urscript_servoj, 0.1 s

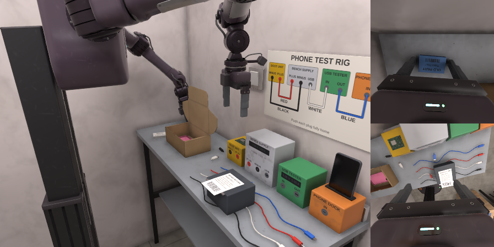R joints 102 28 -106 103 -77 8 164, 459 -92 296, 0 0 -100, 0 -100 0, 110. L joints 59 55 -108 49 -32 10 -80, 502 534 20, 23 2 -97, 8 -100 0, 86. Torso joints 940. Base. Camera 84 -809 546, 26 90 -35, 96 -29 -5
servoj([1.7716, 0.4953, -1.8515, 1.7891, -1.3495, 0.1322, 2.8555]) # right
rq_move(0) # right
servoj([1.0372, 0.9617, -1.8783, 0.8618, -0.5541, 0.1743, -1.4041]) # left
rq_move(56) # left
set_torso([0.940])
set_base([0.000, 0.000, 0.0000])

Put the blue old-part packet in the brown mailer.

servoj([1.0374, 0.9625, -1.8783, 0.8630, -0.5540, 0.1737, -1.4042]) # left
rq_move(123) # left
set_base([0.000, 0.000, 0.0001])
